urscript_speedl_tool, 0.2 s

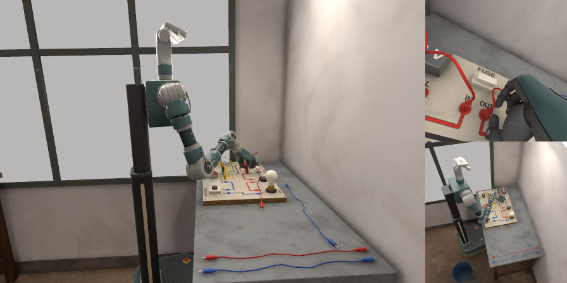R 192 470 1342, 2 99 14, 99 0 -12, 7, tips 18 31 107, 18 60 108, 6 45 63, -10 42 57, -22 42 51. Base. Camera 1323, 0 22 98, 100 2 0

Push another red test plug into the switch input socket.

speedl(in_tool([-0.060, 0.005, -0.127, -0.04, -0.07, -0.03]), a=5)
rq_move(230)
set_thumb([0.000, 0.000, 0.000])
set_index([-0.002, 0.008, 0.000])
set_middle([0.000, -0.009, 0.027])
set_ring([0.000, -0.004, 0.020])
set_little([0.000, -0.008, 0.023])
set_base([0.000, 0.000, 0.00])
